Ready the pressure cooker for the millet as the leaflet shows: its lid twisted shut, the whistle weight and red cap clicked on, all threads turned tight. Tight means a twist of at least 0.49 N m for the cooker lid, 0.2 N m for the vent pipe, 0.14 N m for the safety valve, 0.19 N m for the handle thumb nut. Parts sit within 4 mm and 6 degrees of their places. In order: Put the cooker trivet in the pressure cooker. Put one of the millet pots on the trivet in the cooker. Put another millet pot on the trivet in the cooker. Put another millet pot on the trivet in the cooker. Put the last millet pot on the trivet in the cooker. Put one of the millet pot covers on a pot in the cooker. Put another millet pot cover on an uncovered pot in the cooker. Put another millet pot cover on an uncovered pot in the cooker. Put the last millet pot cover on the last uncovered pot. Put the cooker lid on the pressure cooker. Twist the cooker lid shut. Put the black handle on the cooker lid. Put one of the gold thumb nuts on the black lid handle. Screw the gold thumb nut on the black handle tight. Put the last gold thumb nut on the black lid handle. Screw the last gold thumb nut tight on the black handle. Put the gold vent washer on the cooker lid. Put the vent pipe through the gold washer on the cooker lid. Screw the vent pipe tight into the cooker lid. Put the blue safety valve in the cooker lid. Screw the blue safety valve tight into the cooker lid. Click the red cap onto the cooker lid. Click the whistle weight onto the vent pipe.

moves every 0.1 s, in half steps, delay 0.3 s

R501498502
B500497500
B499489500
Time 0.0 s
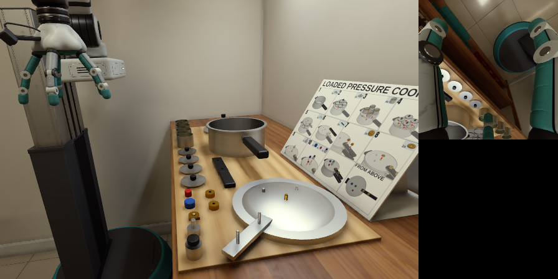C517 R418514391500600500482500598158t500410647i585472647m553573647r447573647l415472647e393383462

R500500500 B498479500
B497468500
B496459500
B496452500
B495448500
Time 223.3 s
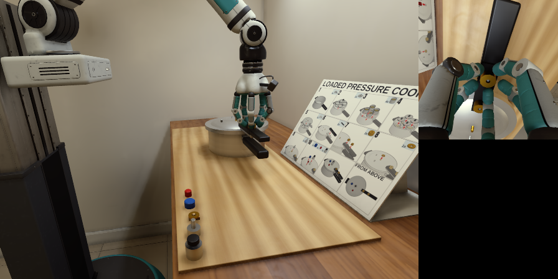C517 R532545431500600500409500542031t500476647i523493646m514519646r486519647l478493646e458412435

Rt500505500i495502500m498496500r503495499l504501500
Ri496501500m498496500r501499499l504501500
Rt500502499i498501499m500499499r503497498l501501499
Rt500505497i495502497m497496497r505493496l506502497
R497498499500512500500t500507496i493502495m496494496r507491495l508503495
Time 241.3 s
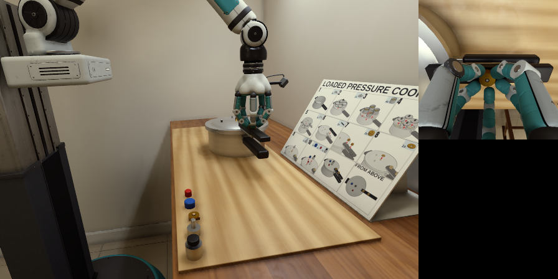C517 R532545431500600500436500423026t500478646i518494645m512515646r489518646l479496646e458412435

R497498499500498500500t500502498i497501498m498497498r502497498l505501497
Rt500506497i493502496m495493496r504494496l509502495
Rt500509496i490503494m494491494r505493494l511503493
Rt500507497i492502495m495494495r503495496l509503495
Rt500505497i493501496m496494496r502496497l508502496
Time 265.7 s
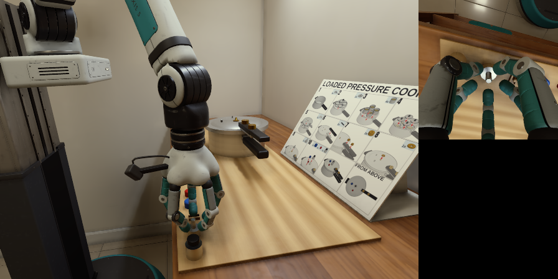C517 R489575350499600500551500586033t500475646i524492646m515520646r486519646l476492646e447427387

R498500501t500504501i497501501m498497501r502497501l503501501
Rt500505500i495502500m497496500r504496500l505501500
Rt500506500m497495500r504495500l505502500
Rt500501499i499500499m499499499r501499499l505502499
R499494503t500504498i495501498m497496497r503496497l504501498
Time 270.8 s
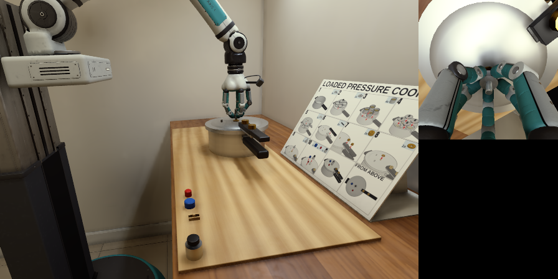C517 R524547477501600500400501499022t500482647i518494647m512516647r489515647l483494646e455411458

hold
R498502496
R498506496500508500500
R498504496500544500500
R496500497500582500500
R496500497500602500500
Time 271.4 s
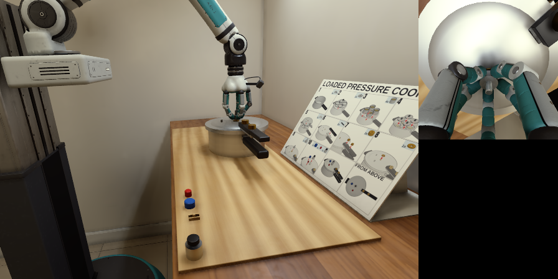C517 R524548477501600500400501501021t500482647i518494647m511516647r489515647l483494646e455412458

R496500497500608500500
R496500497502608499500
R496500497502606499500
R496500497501606502500
R497500499501608502500
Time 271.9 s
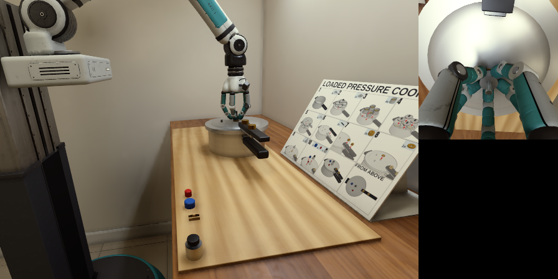C517 R524548477501600500437501578021t500482647i518494647m512516647r489515647l483494646e455412458

R497500499500608500500
R497500499500606500500
R497500499500606500500
R499500498502608499500
R499500498502608499500
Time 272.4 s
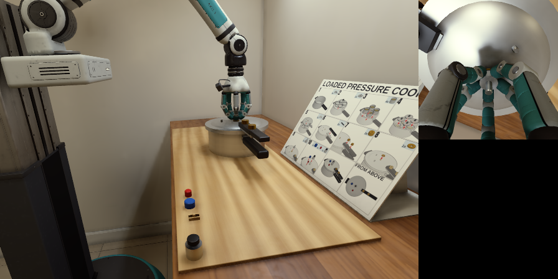C517 R524548477500600500529500596021t500482647i518494647m512516647r489515647l483494646e456412458

R499498498500606500500
R499500498500606500500
R500500500500608500500
R499498498502608499500
R499498498501606497500
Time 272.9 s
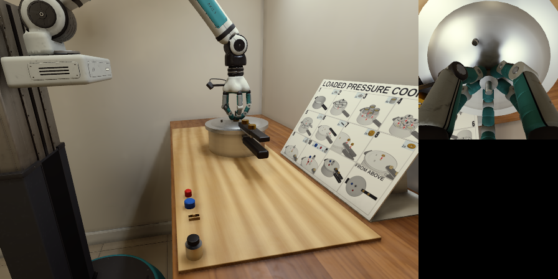C517 R524548477500600500596500529021t500482647i518494647m512516647r489515647l483494646e456412458

R499498498499606498500
R499498498500608500500
R499498498502608499500
R501498497502606499500
R501498497500606500500
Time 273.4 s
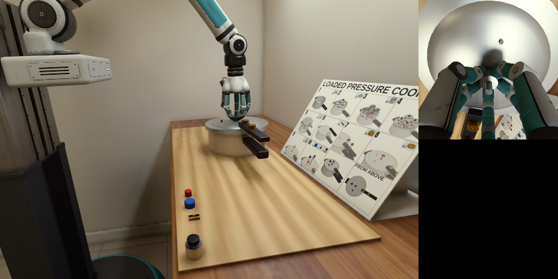C517 R524548477500600499577500436021t500482647i518494647m512516647r489515647l483494646e455412459

R501498497500608500500
R499498498499608498500
R499498498499606498500
R498498496502606499500
R498498496502606499500
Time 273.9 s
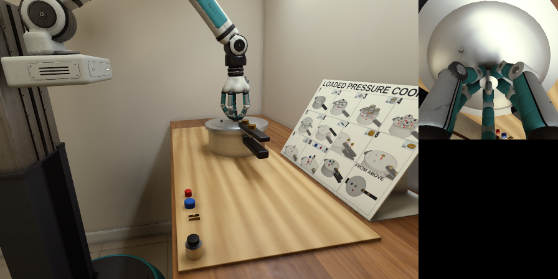C517 R524548477500600500489500401021t500482647i518494647m512516647r489515647l483494646e456412459

R498498496500606500500m493489494r507489493l510503495
R498498496500578500500t500504498i494503497m497495497r503494497l505502498
R498498496500532500500t500499500i500500501m500500501r501500500l501500500
R498498496500492500500i501500500m501500500r500501500l499500500
R498498496500470500500m501501500r500501500
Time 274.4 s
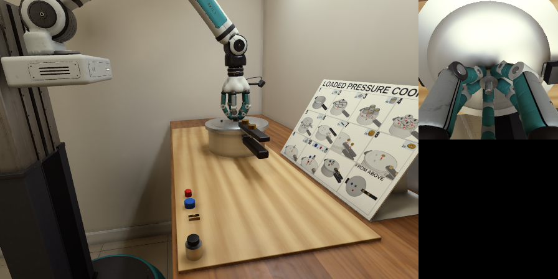C517 R524548477500600500415500447022t500482647i518494647m511516647r489515647l482494646e455412458

R497500495500446500500t500500499i501500499r500501499l499500499
R496500497500416500500t500499499i502499499m501501499r499501499l499500499
R496498497500398500500t500494499i505498499m503504499r497504499l495499499
R496498497500392500500t500494499i505498500m502503500l494498500
R498498496500392500500t500496500i503499500r498503500l496499500
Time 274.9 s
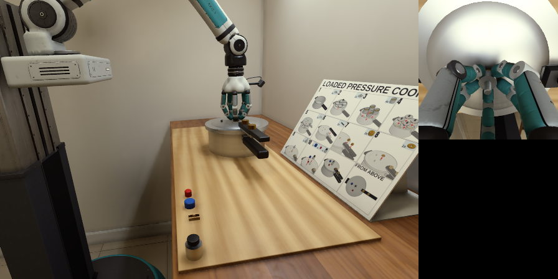C517 R524548477500600500440500420026t500479647i520494646m513517647r488517647l480493646e456412458

R499498498500392500500t500499500l499500500
R499498498500392500500l501500500
R499498498500392500500t500501500
R499498498500392500500
R499498498500392500500
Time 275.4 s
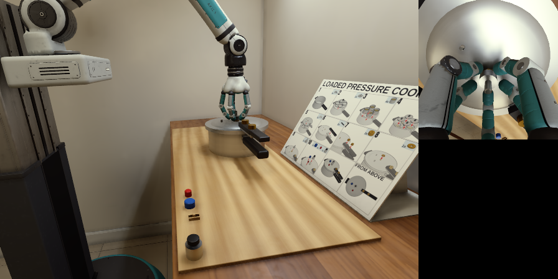C517 R524548477500600500534500406035t500474646i524492646m515520647r485520646l476492646e455412458

R496498497500392500500
R496498497500392500500
R499498498500392500500
R499498498500392500500
R499498498500392500500
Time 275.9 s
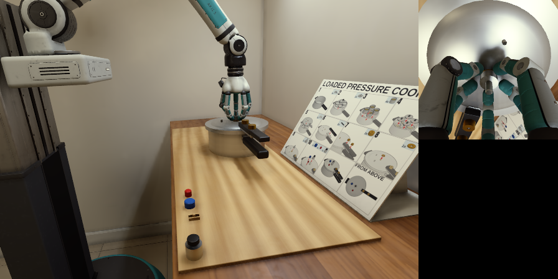C517 R524548477500600500597500478034t500475646i524492646m515520647r485520646l476492646e455412458

R498498496500392500500
R498498496500392500500
R496498497500392500500
R497498499500392500500
R499498498500392500500
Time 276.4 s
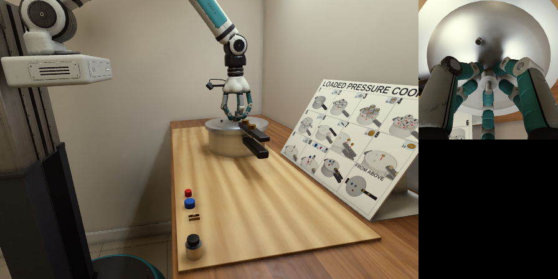C517 R524548477500600500572500570034t500475646i524492646m515520647r485520646l476492646e455412458

R499498498500392500500
R498498496500392500500
R498498496500392500500
R499498498500392500500
R497498499500392500500
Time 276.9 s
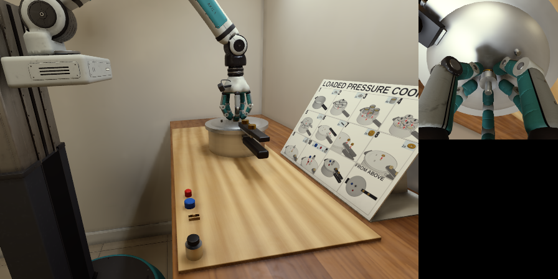C517 R524548477500600500481500598034t500475646i524492646m515520647r485520646l476492646e456412458

R497498499500392500500
R498498496499392498500
R498498496500392500500l499500500
R499498498500416500500t500503500i497501500m498497500r502497500l503501500
R499498498502454499500t500505500i496501500m497496500r503496500
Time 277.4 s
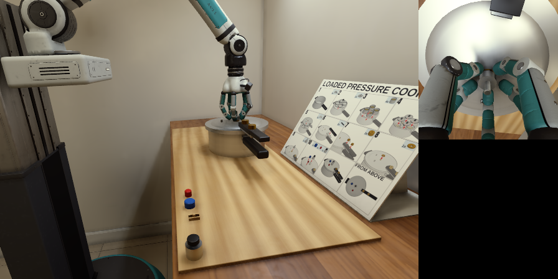C517 R524548477500600500404500528034t500475646i524492646m515520647r485520646l476492646e456412458

R499498498502484499500m497496500l504501500
R498498496500496500500t500505500i496501500m497496500r503496500l504502500
Ri496501500r503497500l504502500
Rt500499500r501500500l502501500
Rt500503498i497501498m497495497r503496497l504501498
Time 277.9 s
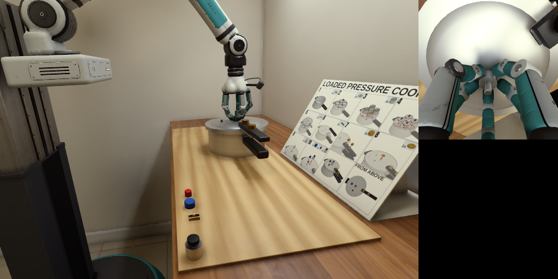C517 R524548477500600500400500497025t500480647i520493646m512516647r488517647l479493646e456412458

R496498497500528500500t500507496i493502495m494492494r505492494l508502495
R497498499500570500500t500507497i494502496r505493496
R499498498500598500500m495494496
R498496496500606500500i494503497
R498496496500608500500t500507496i493504496m493492495r505491495l509503495
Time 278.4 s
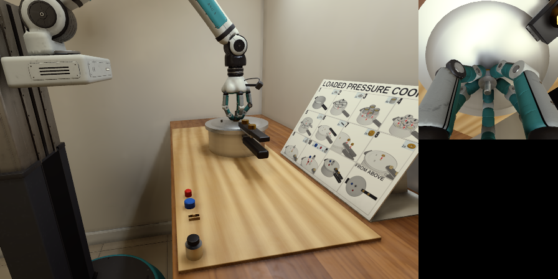C517 R524549477500600500402500520022t500481646i518493645m511515646r489515646l481494646e456412458

R498496496500608500500t500508496i491504495m492491494r506490494l511503495
R498496496499608498500
R498496496499608498500i492504496m493490494
R498496496502606499500
R498496496502606499500
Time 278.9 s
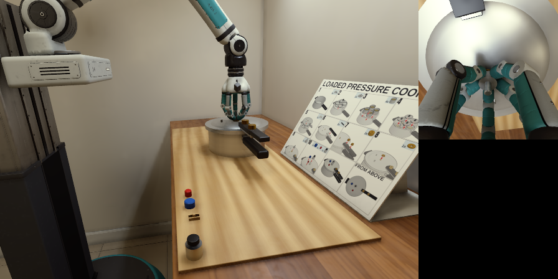C517 R524549477500600500463500593022t500482646i517494645m511515646r489516646l481494646e456412458

R498496496500608500500
R498496496500608500500
R498496496500608500500
R498496496500606500500r505489494
R498496496500606500500
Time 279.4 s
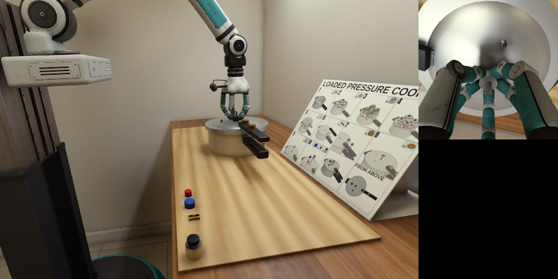C517 R524549477500600500565500576022t500482646i518494645m511515646r490516646l482494646e455412458

R498496496500608500500
R498496496500608500500
R498496496500608500500
R498496496502606499500
R498496496502606499500
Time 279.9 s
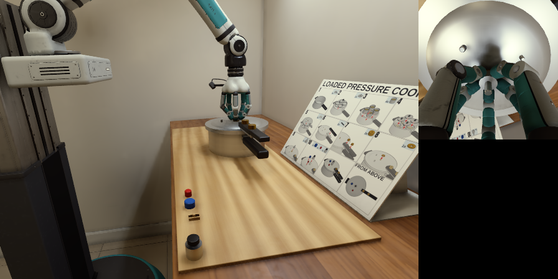C517 R524549477500600500600500498021t500481646i518494646m511515646r490516646l482494646e456412459

R498496496500608500500
R498496496500608500500
R496496497500608500500i492505495m491491493r504489494l510502494
R496494497500608500500
R496494497500606500500
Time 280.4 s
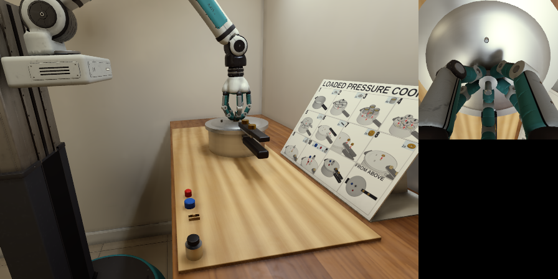C517 R524549477500600500554500416021t500481646i518494646m511515646r489515646l482494646e456412458

R496494497500606500500
R496494497500608500500i492504496m493491494l510503495
R496494497500608500500
R496494497500608500500
R496494497500592500500t500505498i495503498m495494497r503494497l507502497
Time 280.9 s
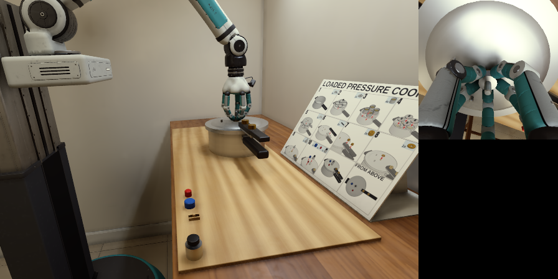C517 R524549477500600500459500409021t500481646i518494645m510515646r489515646l481493646e456412458

R496494497500550500500t500501499i499501499m499499499r501499499l502501499
R497496499500506500500t500499500i501500500m500501500r500501500l500500499
R497496499500478500500m500501500l499500500
R498498496500458500500i501500500m500501500r499500500
R498498496500428500500t500499500m501501500r499501500l499500500
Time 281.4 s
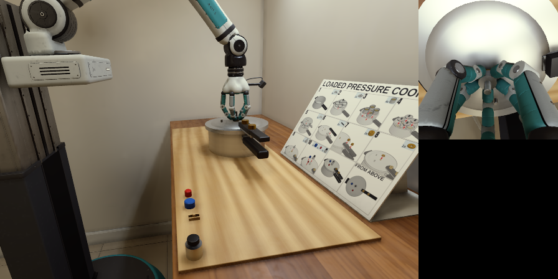C517 R524549477500600500415500448024t500480647i519494646m511516646r488516646l480493646e456412458

R499500498500404500500t500497499i503499499m502502499r498503499l497499499
R497500499500394500500
R499498498500392500500r499502500l498499500
R498496496500390500500i501499501m502502501r499502501l499500501
R498498496500390500500t500499501i501499501
